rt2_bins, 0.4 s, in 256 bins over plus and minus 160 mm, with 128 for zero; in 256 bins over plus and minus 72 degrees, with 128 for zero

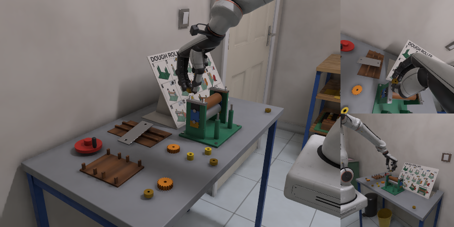R 565 36 193, -1 1 -100, 94 -33 -1, 15, tips 21 48 177, 34 85 178, 9 83 178, -14 61 79, -31 60 72. Base. Camera 51 881 496, 54 -76 -38, -81 -58 1

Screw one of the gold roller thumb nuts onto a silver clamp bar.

0 128 128 117 126 128 128 255 128 128 128 128 128 128 128 128 128 128 128 128 128 128 128 128 128 128
